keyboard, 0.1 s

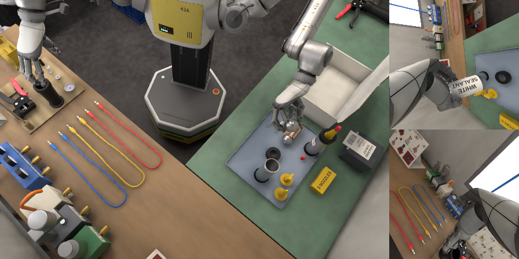R -441 699 525, 0 100 0, -29 0 -96, 104, tips 9 -10 133, 25 112 135, 7 113 135, -11 113 131. L 344 787 372, 32 69 -64, 95 -20 25, 38, tips 14 -22 134, 26 -77 135, 7 -77 135, -11 -47 60. Base. Camera 1057, 3 91 41, 100 -3 0

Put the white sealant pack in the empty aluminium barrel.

L> a3 f1 s3 k1 q1 x15
